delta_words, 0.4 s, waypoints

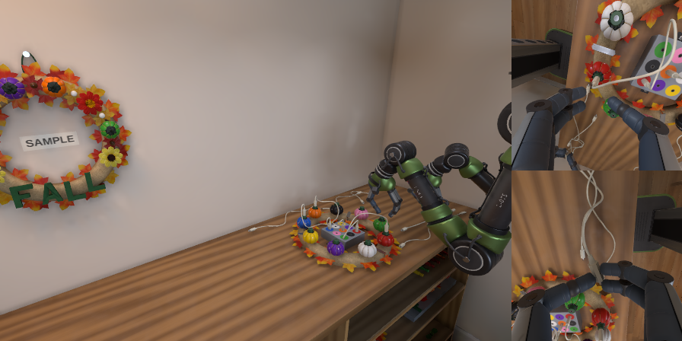R 666 493 992, -6 100 0, 55 3 -83, 5, tips 0 -10 127, 12 12 131, -12 13 128. L 463 462 888, 21 98 -4, -69 18 70, 30, tips 0 24 146, 12 -23 147, -12 -23 147. Base. Camera 630, -1 31 95, 100 3 0

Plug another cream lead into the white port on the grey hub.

R right 15 up 105 away 39 tipnear 8 cw 8 tipleft 11 close 5t500506497i500492496m500497499 L left 39 up 44 away 30 tipaway 4 ccw 7 tipleft 4 close 1t500500500i500500500m500500500 B500500500
